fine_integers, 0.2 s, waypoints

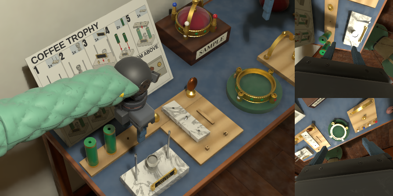R 743 -493 1096, 0 0 -100, 0 -100 0, 110. L 633 25 970, 0 0 -100, -97 -24 0, 50. Camera 17 292 1935, 56 -28 -78, -44 -90 0
74338,-49325,109567,31415,4,-40,11000,63254,2544,97015,24769,-19310,18,4987

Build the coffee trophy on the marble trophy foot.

74313,-49350,109593,31413,5,-21,11000,68101,5041,96366,24854,-19201,-6,4987
